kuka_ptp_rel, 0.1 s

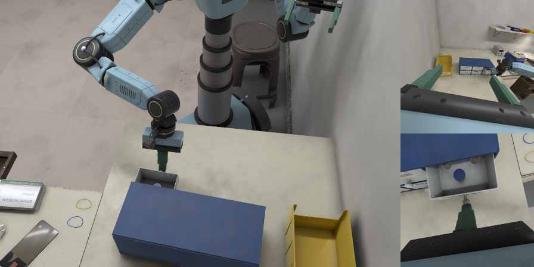R joints -6 63 1 108 -137 82 63, 381 -527 91, 26 -28 -93, -72 -69 0, 0. L joints 37 -13 -16 126 38 -94 166, 432 -50 424, 48 -84 -26, -87 -48 -7, 110. Torso joints 291. Camera 940 -824 1054, -48 38 -79, 61 79 0

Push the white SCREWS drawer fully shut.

R: PTP_REL {A1 2.45, A2 -0.22, A3 -1.27, A4 -2.74, A5 0.29, A6 -0.52, A7 -1.82}
